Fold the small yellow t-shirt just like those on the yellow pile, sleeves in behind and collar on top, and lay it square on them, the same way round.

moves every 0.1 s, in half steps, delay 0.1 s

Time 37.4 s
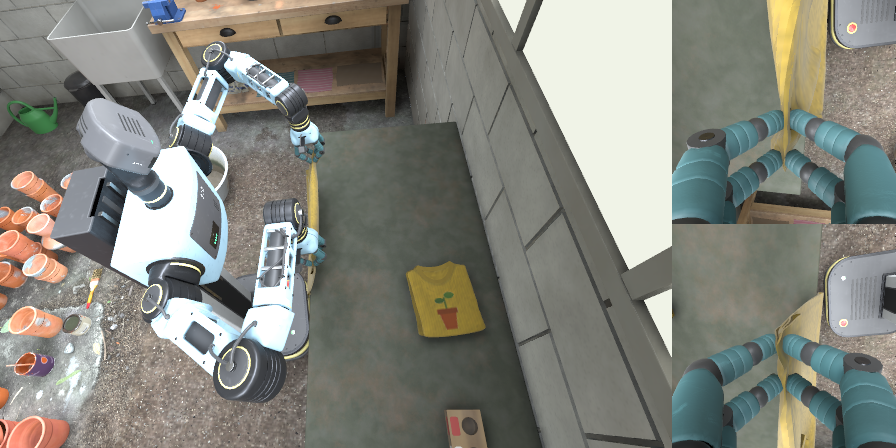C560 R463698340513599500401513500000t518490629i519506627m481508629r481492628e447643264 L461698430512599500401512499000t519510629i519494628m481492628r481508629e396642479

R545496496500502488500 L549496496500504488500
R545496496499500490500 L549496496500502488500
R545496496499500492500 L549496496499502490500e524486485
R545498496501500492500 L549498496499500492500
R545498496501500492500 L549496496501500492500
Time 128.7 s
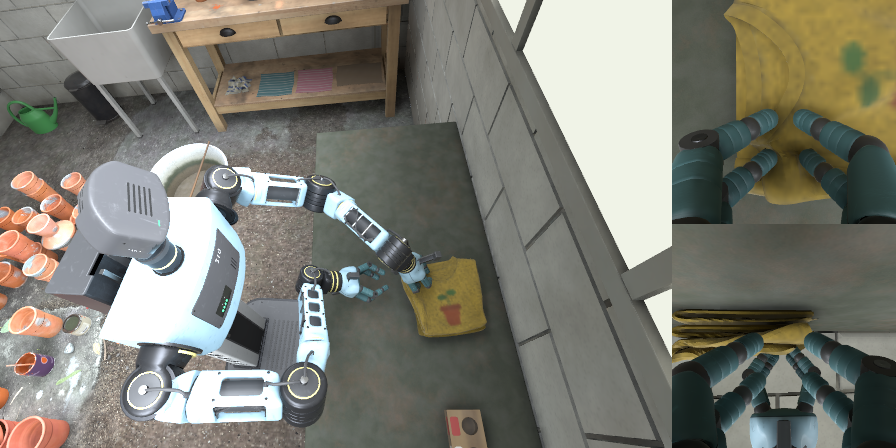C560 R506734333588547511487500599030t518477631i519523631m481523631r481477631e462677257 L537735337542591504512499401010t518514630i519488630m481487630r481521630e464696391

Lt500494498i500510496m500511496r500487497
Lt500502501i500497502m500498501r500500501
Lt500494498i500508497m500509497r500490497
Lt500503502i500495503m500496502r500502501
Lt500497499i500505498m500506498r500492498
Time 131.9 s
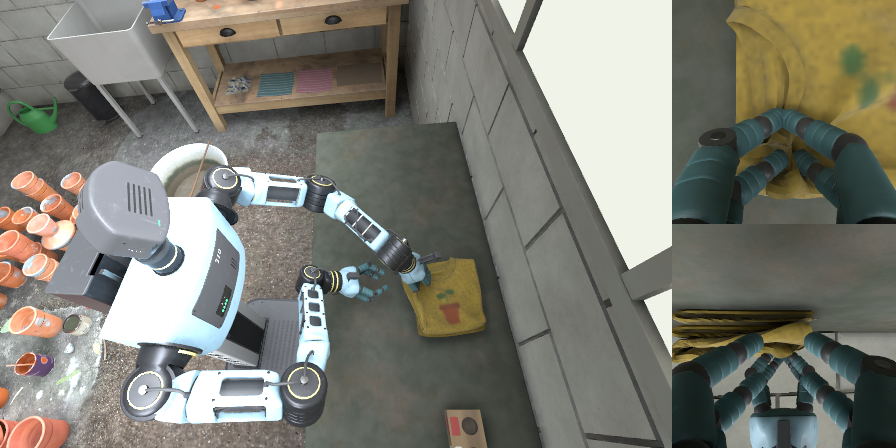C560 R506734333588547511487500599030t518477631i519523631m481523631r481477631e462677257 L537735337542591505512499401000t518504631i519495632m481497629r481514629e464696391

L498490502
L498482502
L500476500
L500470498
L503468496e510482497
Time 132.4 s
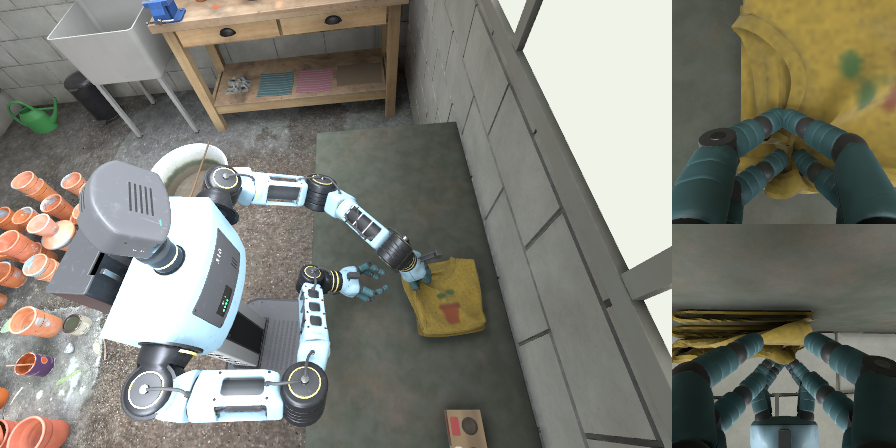C560 R506734333588547511487500599030t518477631i519523631m481523631r481477631e462677257 L538732337542591505512500401000t518504631i519495632m481497629r481514629e464695390

L506468497
L508468497
L512470498
L517470496
L519472496
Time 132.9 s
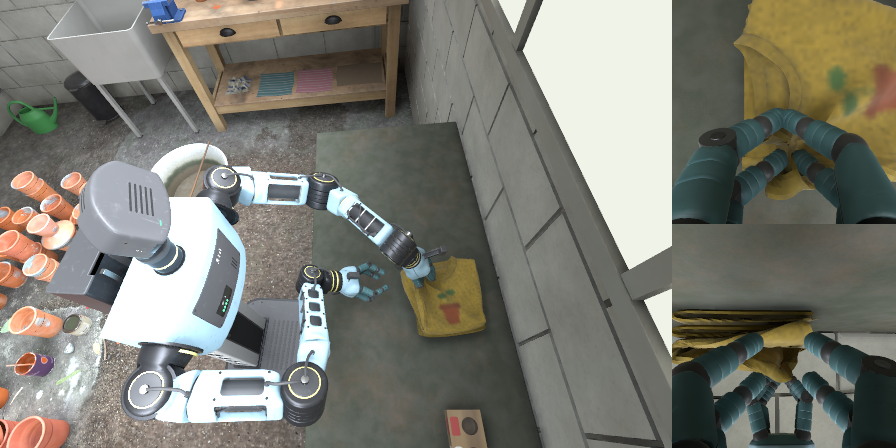C560 R506734333588547511487500599030t518477631i519523631m481523631r481477631e462677257 L540725337542591505512500401000t518504631i519495632m481497629r481514629e467691389

L519476496
L515480496
L513484496
L508488497
L506494499
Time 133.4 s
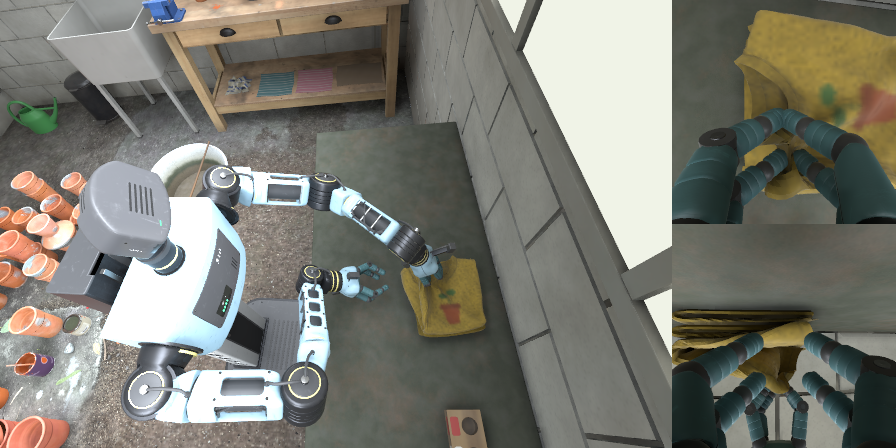C560 R506734333588547511487500599030t518477631i519523631m481523631r481477631e462677257 L544721336542591505512500401000t518504631i519495632m481497629r481514629e468688386

L502496498
hold
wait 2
R502502500 L500498500
R506506501500500502500
R514512504499500504500 L504498499
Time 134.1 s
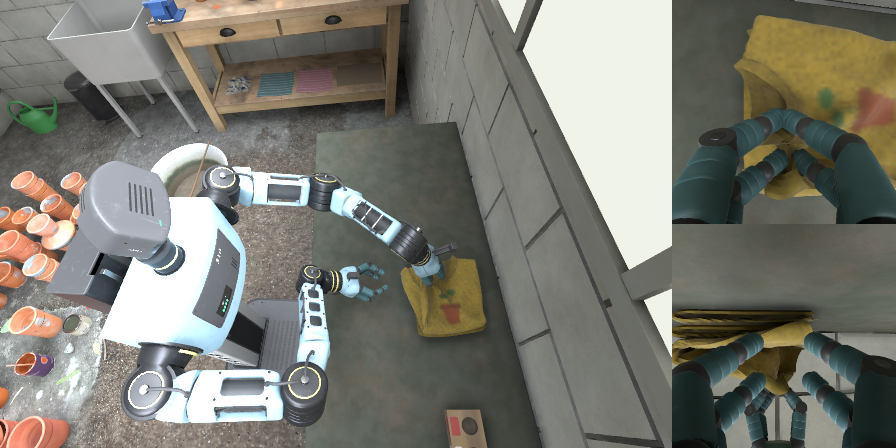C560 R506734333588547511487500599030t518477631i519523631m481523631r481477631e462678257 L545721336542591505512500401000t518504631i519495632m481497629r481514629e469688386

R521516507t500499500i500501500m500501500r500499500 L508498499
R531520510501500506500 L512496500
R537520511501500506500t500498500i500502500m500502500 L514496500
R541518512499500508500i500501500r500499500 L514496500
R543514510499500506500e499500520 L514496498
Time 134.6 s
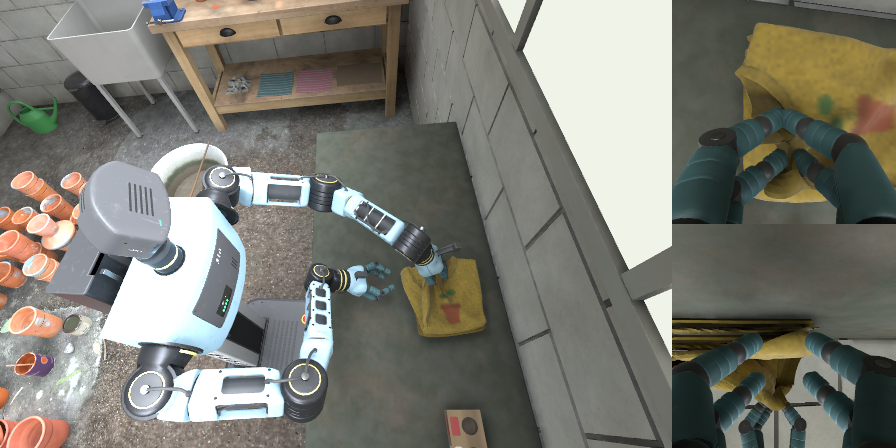C560 R513738335586550511488500599033t518476631i519524631m481524631r481476631e462679260 L547721336542591505512500401000t518504631i519495632m481497629r481514629e469687384

R545510508499500506500 L514496498
R546504506 L514496500
R542500506 L512496500
R536500505 L510498499
R526500503 L508498499
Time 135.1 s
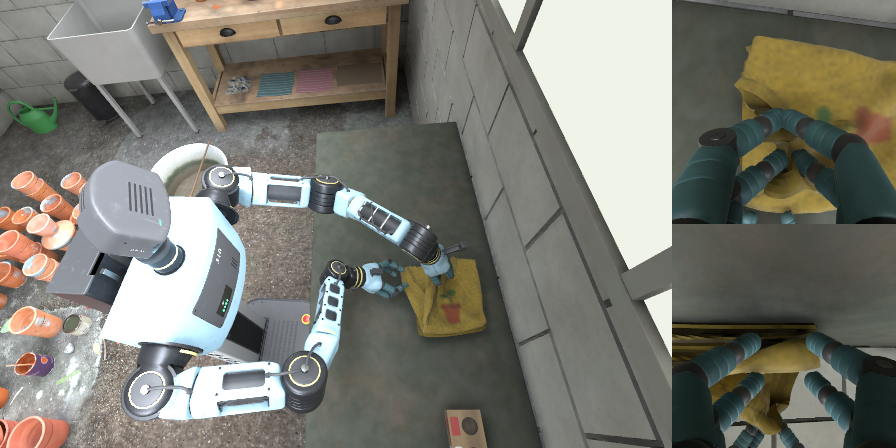C560 R523740337584553510488500599034t518475631i519525631m481525631r481475631e462679264 L551720336542591505512500401000t518504631i519495632m481497629r481514629e470685381

R516498502
R508496501
R502492500
R500488500 L498498500
R500484498
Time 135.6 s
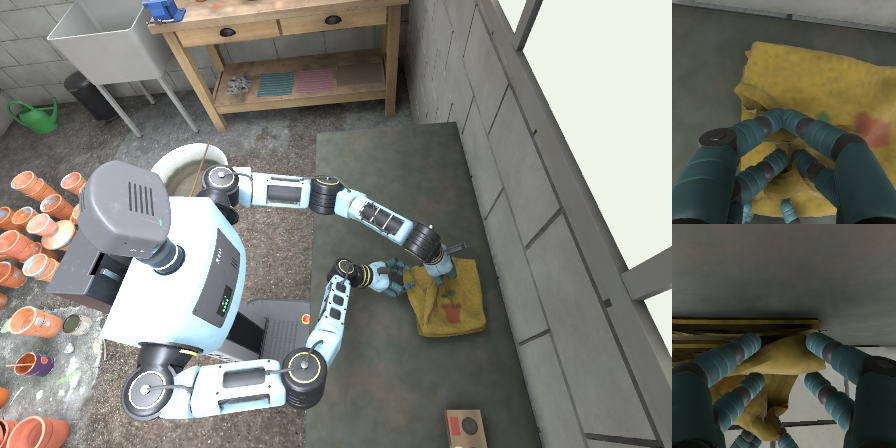C560 R526740338584553510488500599034t518475631i519525631m481525631r481475631e462679264 L552720336542591505512500401000t518504631i519495632m481497629r481514629e470684381

R500482498
R502482498
R504482501
R506484501
R510484501
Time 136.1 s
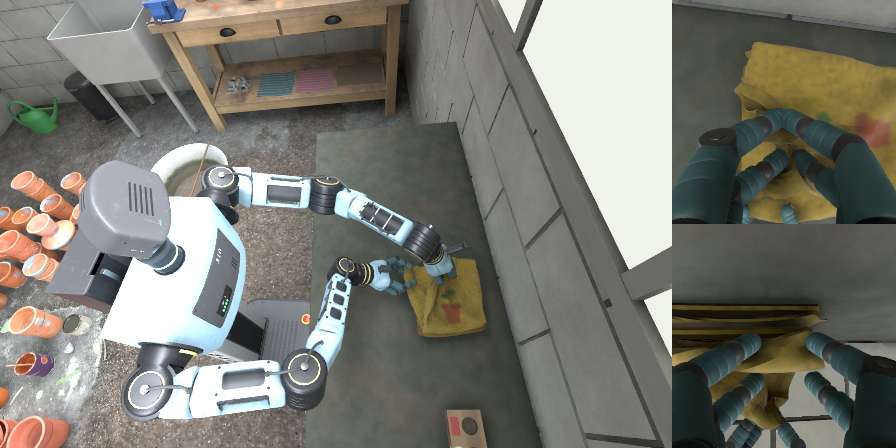C560 R527737338584553510488500599034t518475631i519525631m481525631r481475631e462677264 L552720336542591505512500401000t518504631i519495632m481497629r481514629e470684381

R512486502
R514490500
R514494500
R514496500
R514496502
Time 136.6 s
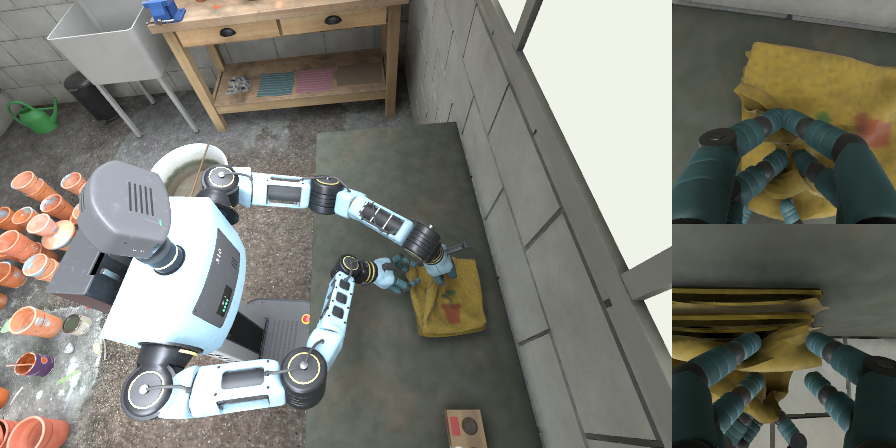C560 R530735338584553511488500599034t518475631i519525631m481525631r481475631e462677265 L552720336542591505512500401000t518504631i519495632m481497629r481514629e470684381

R512498502
R508498501
hold
hold
hold
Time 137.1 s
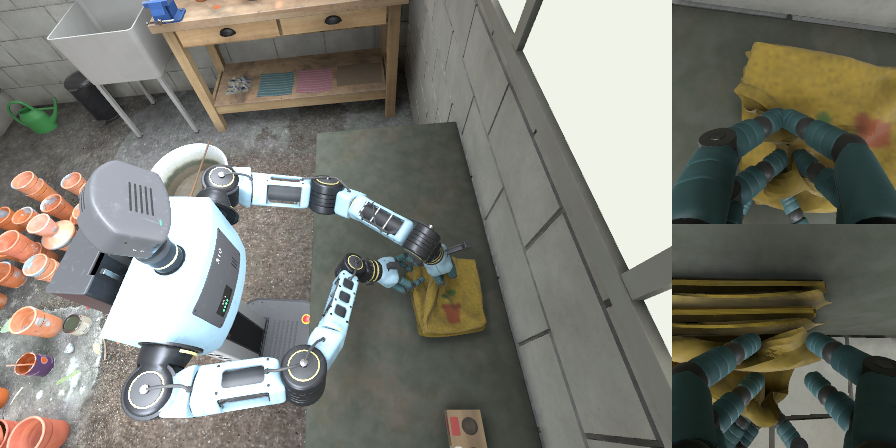C560 R532734338584553510488500599034t518475631i519525631m481525631r481475631e462677265 L552720336542591505512500401000t518504631i519495632m481497629r481514629e470684381

hold
R494500497i500501500r500499500
R490500497t500499500m500501500 L496496497
R480498495500500498500e501494492 L494496497499500504500
R473496492t500498500i500502500m500502500r500498500e503494492 L492494497499500506500
R465494491501500496500t500499500e504490488 L490494497499500508500
R459492488t500498500i500502500m500502500r500498500e502494482 L489494494499500510500
